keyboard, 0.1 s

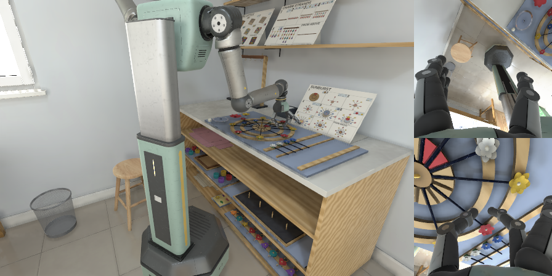R 447 438 1257, 11 99 -2, 99 -11 -12, 17, tips 0 -18 145, 23 102 129, 0 17 147, -23 103 129. L -224 -8 1561, 0 100 0, 85 0 -53, 126, tips 0 76 145, 23 -74 147, 0 -74 147, -23 -74 147. Base. Camera 1308, -1 38 92, 100 2 0

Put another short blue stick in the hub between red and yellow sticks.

R> d7 s27 q6 x1
